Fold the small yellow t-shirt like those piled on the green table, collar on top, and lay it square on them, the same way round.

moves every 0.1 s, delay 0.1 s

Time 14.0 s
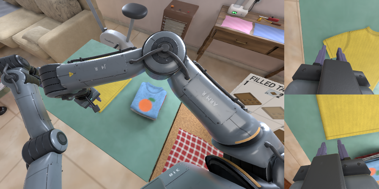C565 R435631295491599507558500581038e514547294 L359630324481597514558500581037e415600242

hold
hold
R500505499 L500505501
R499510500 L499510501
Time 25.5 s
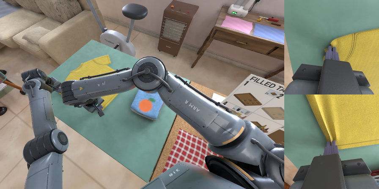C565 R432654295493600506559499581004e508562291 L357653326481597514559500581003e416601242

R502504498499500500500 L501504497
R501502498498501501500 L501502496
R501501497 L501501496499500499500
R501499496498500501500 L500499496
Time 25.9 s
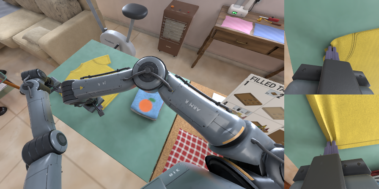C565 R432653295492600505559501581004e508562292 L357653326481597514559500581003e415601241

R500497496498500501500 L499497496
R499496496498500501500 L499496496
R499496495497500502500 L499496495
R498497494497500502500 L498497494
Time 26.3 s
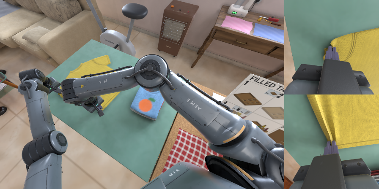C565 R432652293491600502559504581004e509562293 L356652324482597513559500581003e414602241

R498498494497500502500 L498498494499500499500
R498499492497500502500 L497498493
R498499492498500503500 L497498492
R497499490498500503500 L498499490
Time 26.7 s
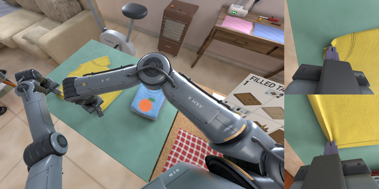C565 R431651291488599498559509580004e511562295 L355650322483598512559500581003e414604239

R497498489497500503500 L498500489500500499500
R497498488497501503500 L497499488
R496499487497501503500 L496499487
R496499486497500503500 L495499486499500500500
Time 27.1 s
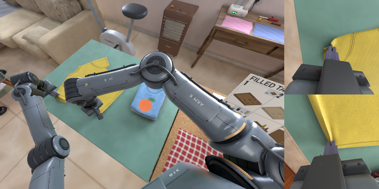C565 R430650286483598494559515579004e513563297 L354650317483598513559500581003e414609236

R496499484496500502500 L495499484499500499500
R495499483497500503500 L495499483
R495499482497500503500 L495500482
R495499481497500503500 L495500482499500500500
